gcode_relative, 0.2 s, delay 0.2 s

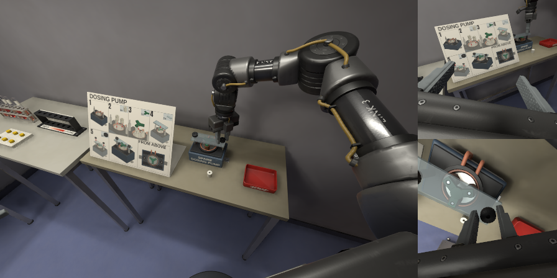R 594 -193 990, 0 0 -100, 21 -98 0, 32. L 446 468 1082, 63 -76 -15, -76 -56 -34, 110. Head -14 44. Camera 130 -19 1468, 70 -17 -70, -24 -97 0

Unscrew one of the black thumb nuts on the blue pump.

T1 G91 G1 X-0.3 Y0.3 Z-0.6 A0.0 B0.0 C-23.7 S31.6
